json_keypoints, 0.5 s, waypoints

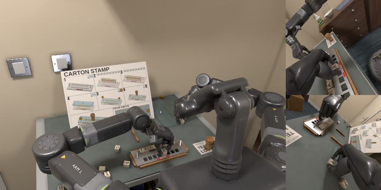R 548 -218 32, 0 5 -100, -4 100 5, 15, tips 15 26 124, 15 68 125, 7 43 74, -10 40 66, -22 39 59. L 380 -29 43, 0 -6 -100, 0 100 -6, 5, tips 16 -33 125, 16 -62 125, 7 -45 63, -10 -43 56, -22 -41 51. Base. Camera -206 332 723, 78 -34 -52, -38 -92 4
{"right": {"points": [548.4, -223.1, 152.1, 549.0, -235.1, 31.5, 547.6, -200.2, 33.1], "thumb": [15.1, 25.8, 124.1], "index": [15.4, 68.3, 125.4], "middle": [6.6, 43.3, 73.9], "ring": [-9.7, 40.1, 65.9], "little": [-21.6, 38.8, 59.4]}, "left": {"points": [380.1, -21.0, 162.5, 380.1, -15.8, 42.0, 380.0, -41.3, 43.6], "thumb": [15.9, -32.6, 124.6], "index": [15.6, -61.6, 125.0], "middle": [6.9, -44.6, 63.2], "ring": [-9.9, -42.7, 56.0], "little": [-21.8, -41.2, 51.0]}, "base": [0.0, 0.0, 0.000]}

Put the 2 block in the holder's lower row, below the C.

{"right": {"points": [548.3, -222.9, 151.8, 548.9, -235.1, 31.1, 547.5, -200.0, 32.7], "thumb": [15.3, 25.5, 124.1], "index": [15.4, 67.4, 125.8], "middle": [6.6, 43.4, 74.1], "ring": [-9.8, 40.2, 65.5], "little": [-21.4, 38.8, 59.5]}, "left": {"points": [379.6, -20.7, 155.9, 379.6, -18.3, 35.5, 379.5, -38.3, 36.8], "thumb": [15.9, -44.6, 120.6], "index": [17.3, -50.6, 121.4], "middle": [6.9, -44.6, 63.1], "ring": [-10.0, -43.0, 55.9], "little": [-21.8, -42.2, 51.0]}, "base": [0.1, 0.0, 0.000]}
